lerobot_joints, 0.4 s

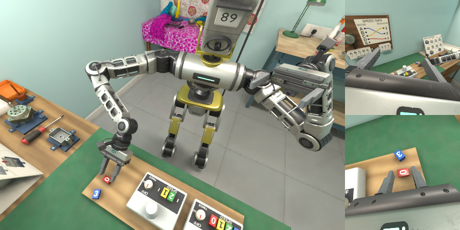R joints 86 56 -101 110 -144 65 83, 556 -268 51, 71 -14 -69, -20 -98 0, 45. L joints 65 50 4 139 -99 82 19, 350 171 445, 77 -63 -7, -62 -74 -25, 110. Torso joints 324. Base. Camera 711 -8 678, -65 -13 -75, -28 96 8
{"right_j1.pos": 86.0, "right_j2.pos": 55.7, "right_j3.pos": -101.1, "right_j4.pos": 110.0, "right_j5.pos": -144.3, "right_j6.pos": 64.7, "right_j7.pos": 83.1, "right_grip.pos": 40, "left_j1.pos": 65.2, "left_j2.pos": 49.6, "left_j3.pos": 3.6, "left_j4.pos": 139.1, "left_j5.pos": -98.6, "left_j6.pos": 82.3, "left_j7.pos": 19.2, "left_grip.pos": 100, "t1.pos": 324.2, "forward.pos": 0.0, "left.pos": 0.0, "turn_left.pos": 0.0}

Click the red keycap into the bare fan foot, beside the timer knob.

{"right_j1.pos": 84.9, "right_j2.pos": 54.2, "right_j3.pos": -103.3, "right_j4.pos": 106.5, "right_j5.pos": -146.4, "right_j6.pos": 61.1, "right_j7.pos": 84.3, "right_grip.pos": 40, "left_j1.pos": 64.5, "left_j2.pos": 49.6, "left_j3.pos": 4.0, "left_j4.pos": 139.5, "left_j5.pos": -98.7, "left_j6.pos": 82.2, "left_j7.pos": 19.1, "left_grip.pos": 100, "t1.pos": 326.4, "forward.pos": 0.0, "left.pos": 0.0, "turn_left.pos": 0.0}
